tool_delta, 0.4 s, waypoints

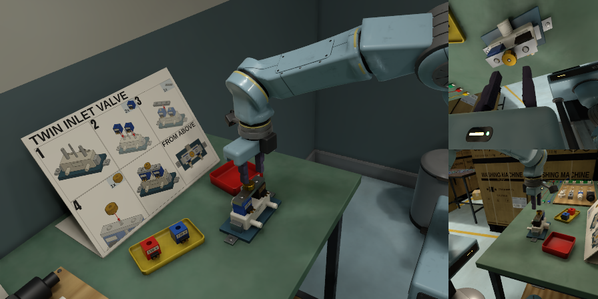R 24 471 656, 0 100 0, 71 0 71, 38. Base. Camera 603, -6 53 84, 99 11 0

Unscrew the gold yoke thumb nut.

R510495521
